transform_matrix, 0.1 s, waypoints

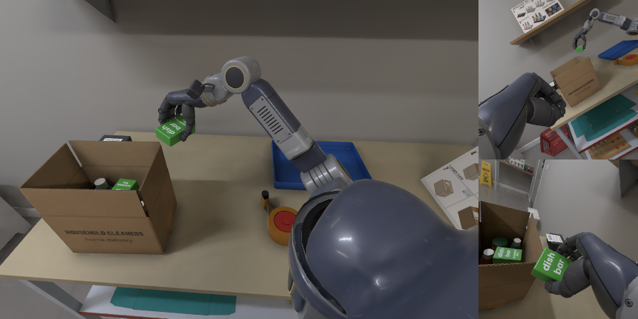R 562 -292 309, 22 32 -92, 94 18 29, 50, tips 15 12 125, 21 77 125, 4 76 125, -13 76 122, -27 76 109. L 397 342 353, 9 -50 -86, -51 72 -47, 0, tips 15 -41 123, 21 -51 125, 5 -50 125, -13 -51 122, -28 -53 109. Base. Head -45 41. Camera 93 -60 631, 53 -54 -65, -71 -70 0
right matrix: -0.256 0.941 0.220 0.562 0.931 0.179 0.317 -0.292 0.259 0.287 -0.922 0.309; gripper: 0.050; thumb: 0.015 0.012 0.125; index: 0.021 0.077 0.125; middle: 0.004 0.076 0.125; ring: -0.013 0.076 0.122; little: -0.027 0.076 0.109
left matrix: -0.858 -0.506 0.088 0.397 -0.478 0.724 -0.497 0.342 0.188 -0.468 -0.863 0.353; gripper: 0.000; thumb: 0.015 -0.041 0.123; index: 0.021 -0.051 0.125; middle: 0.005 -0.050 0.125; ring: -0.013 -0.051 0.122; little: -0.028 -0.053 0.109
base: 0.000 0.000 0.000
head: -0.791 0.711

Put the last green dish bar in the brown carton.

right matrix: -0.319 0.933 0.166 0.588 0.912 0.254 0.324 -0.211 0.260 0.254 -0.932 0.308; gripper: 0.035; thumb: 0.015 0.036 0.121; index: 0.020 0.064 0.123; middle: 0.004 0.071 0.124; ring: -0.012 0.072 0.121
left matrix: -0.854 -0.513 0.082 0.397 -0.481 0.722 -0.497 0.341 0.196 -0.464 -0.864 0.353; thumb: 0.015 -0.044 0.122; index: 0.021 -0.049 0.125; middle: 0.005 -0.048 0.124
base: 0.000 0.000 0.001
head: -0.789 0.711
